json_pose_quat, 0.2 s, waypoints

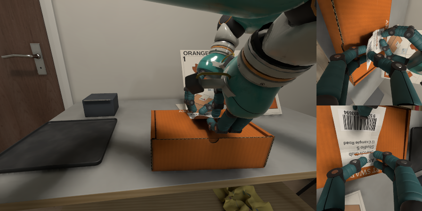R 558 -33 100, -30 31 -90, -20 90 38, 12, tips 0 -13 144, 12 16 147, -12 16 147. L 476 -60 117, 71 9 -70, 70 8 71, 0, tips 0 5 143, 12 -11 147, -12 -10 148. Base. Head 10 19. Camera 194 16 228, 93 16 -32, 17 -99 0
{"right": {"position": [0.558, -0.033, 0.100], "rotation": [0.134, 0.128, -0.966, -0.180], "gripper": 0.012, "thumb": [0.000, -0.013, 0.144], "index": [0.012, 0.016, 0.147], "middle": [-0.012, 0.016, 0.147]}, "left": {"position": [0.476, -0.060, 0.117], "rotation": [0.253, 0.614, 0.688, 0.293], "gripper": 0.000, "thumb": [0.000, 0.005, 0.143], "index": [0.012, -0.011, 0.147], "middle": [-0.012, -0.010, 0.148]}, "base": [0.000, 0.000, 0.000], "head": [0.172, 0.330]}

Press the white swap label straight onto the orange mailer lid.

{"right": {"position": [0.557, -0.032, 0.092], "rotation": [0.136, 0.128, -0.966, -0.180], "gripper": 0.026, "thumb": [0.000, -0.027, 0.149]}, "left": {"position": [0.477, -0.060, 0.117], "gripper": 0.005, "thumb": [0.000, 0.008, 0.144], "index": [0.012, -0.015, 0.147], "middle": [-0.012, -0.014, 0.148]}}
